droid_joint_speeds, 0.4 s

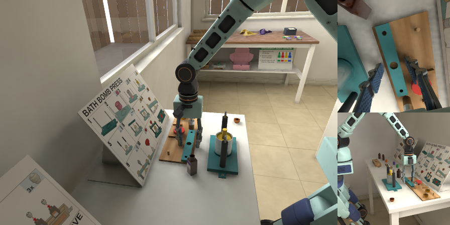R joints 38 42 18 103 -20 39 -98, 482 -201 31, -1 -1 -100, 100 0 -1, 55. Torso joints 362. Base. Camera 387 431 533, 22 -83 -50, -97 -23 -5

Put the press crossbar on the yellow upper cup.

[0.00, 0.00, 0.00, 0.00, 0.00, 0.00, 0.00, 0.99, 0.000, 0.000, 0.000, 0.000]
